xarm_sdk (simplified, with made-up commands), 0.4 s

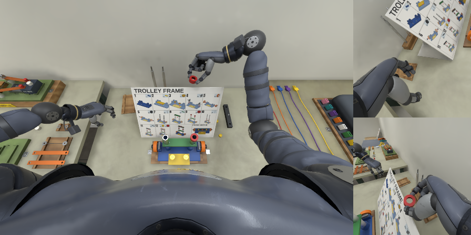R 494 -72 312, -39 47 -79, 68 73 10, 16, tips 16 24 124, 15 66 125, 7 45 63, -10 43 56, -22 42 51. L 380 350 143, 0 0 -100, -76 65 0, 50, tips 15 -14 125, 24 -79 125, 7 -80 125, -10 -40 66, -22 -39 60. Base. Head 0 63. Camera 113 0 691, 45 0 -89, 0 -100 0
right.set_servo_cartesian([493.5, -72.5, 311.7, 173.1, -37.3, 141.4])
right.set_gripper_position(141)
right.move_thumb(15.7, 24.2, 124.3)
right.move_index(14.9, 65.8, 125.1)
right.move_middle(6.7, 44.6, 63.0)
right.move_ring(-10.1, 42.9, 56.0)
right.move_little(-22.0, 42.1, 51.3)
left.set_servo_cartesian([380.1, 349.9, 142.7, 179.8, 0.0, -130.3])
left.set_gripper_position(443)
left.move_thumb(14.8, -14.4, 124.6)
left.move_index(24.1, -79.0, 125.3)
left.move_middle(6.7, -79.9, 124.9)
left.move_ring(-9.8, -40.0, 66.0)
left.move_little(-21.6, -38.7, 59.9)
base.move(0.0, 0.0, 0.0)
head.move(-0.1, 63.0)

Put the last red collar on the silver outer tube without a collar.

right.set_servo_cartesian([407.2, -28.7, 294.0, 171.5, -32.7, 152.4])
right.set_gripper_position(10)
right.move_thumb(16.7, 37.6, 121.3)
right.move_index(16.9, 52.7, 121.3)
right.move_ring(-10.2, 42.7, 56.3)
right.move_little(-21.6, 42.1, 51.4)
left.set_servo_cartesian([380.1, 349.8, 142.8, 179.9, 0.0, -130.3])
left.move_thumb(14.7, -14.5, 124.7)
left.move_index(24.1, -79.6, 125.2)
left.move_ring(-9.9, -40.0, 65.6)
left.move_little(-21.4, -38.7, 59.8)
base.move(-0.1, 0.0, 0.0)
